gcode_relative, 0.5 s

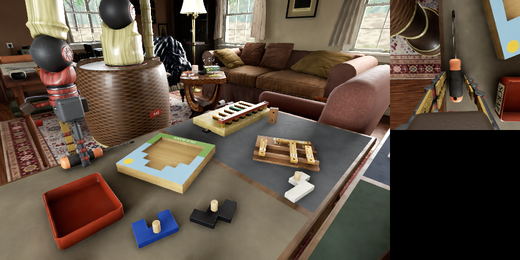R 264 -345 21, 1 0 -100, 99 -13 1, 49. Camera 850 -544 348, -57 70 -43, 78 63 -1

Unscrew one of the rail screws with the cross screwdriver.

G91 G1 X0.2 Y1.1 Z1.1 A-0.3 B0.2 C0.0 S30.1
